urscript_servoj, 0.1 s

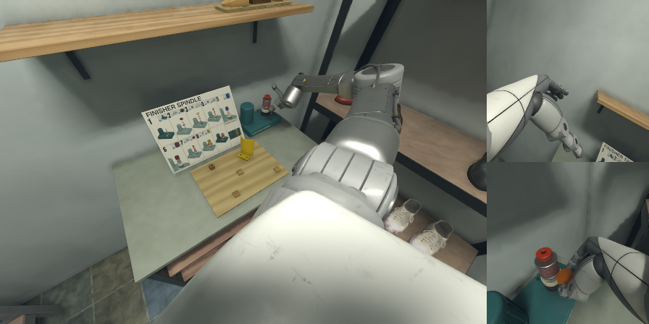R joints -7 89 -18 68 -127 28 -66, 484 -845 128, 62 0 -79, -3 -100 -2, 20, tips 14 25 134, 16 75 136, 7 49 67, -12 47 60. L joints 57 50 1 141 -128 96 -73, 505 106 562, 48 -77 -43, -88 -42 -23, 104, tips 9 10 133, 25 -112 135, 6 -113 135, -11 -113 131. Torso joints 823. Base. Head -53 50. Camera 101 -64 676, 38 -51 -77, -80 -60 0
servoj([-0.1279, 1.5554, -0.3098, 1.1904, -2.2240, 0.4803, -1.1544]) # right
rq_move(205) # right
set_thumb([0.014, 0.025, 0.134]) # right
set_index([0.016, 0.075, 0.136]) # right
set_middle([0.007, 0.049, 0.067]) # right
set_ring([-0.012, 0.047, 0.060]) # right
servoj([1.0024, 0.8747, 0.0090, 2.4572, -2.2325, 1.6710, -1.2657]) # left
rq_move(0) # left
set_thumb([0.009, 0.010, 0.133]) # left
set_index([0.025, -0.112, 0.135]) # left
set_middle([0.006, -0.113, 0.135]) # left
set_ring([-0.011, -0.113, 0.131]) # left
set_torso([0.823])
set_base([0.000, 0.000, 0.0000])
set_head([-0.9212, 0.8801])

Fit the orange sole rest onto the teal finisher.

servoj([-0.1280, 1.5549, -0.3094, 1.1908, -2.2258, 0.4810, -1.1526]) # right
rq_move(242) # right
set_thumb([0.017, 0.037, 0.132]) # right
set_index([0.017, 0.063, 0.133]) # right
set_base([0.000, 0.000, 0.0003])
